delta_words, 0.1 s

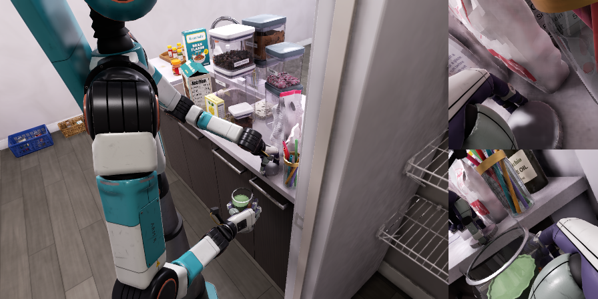R 4 749 667, -4 30 95, 100 0 4, 79, tips 15 3 123, 20 101 120, 3 93 123, -13 95 120, -28 92 103. L 129 726 834, 0 100 0, -70 1 -71, 70, tips 15 -4 122, 24 -90 123, 6 -89 123, -8 -30 73, -17 -31 64. Camera 1650, -5 59 80, 100 9 0

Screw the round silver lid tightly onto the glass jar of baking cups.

R up 1 tipaway 0 close 15t504546489i501485503m501483499r501491501l500500500 L right 0 close 15t501476497i499512501m500514498r500501496l501501496
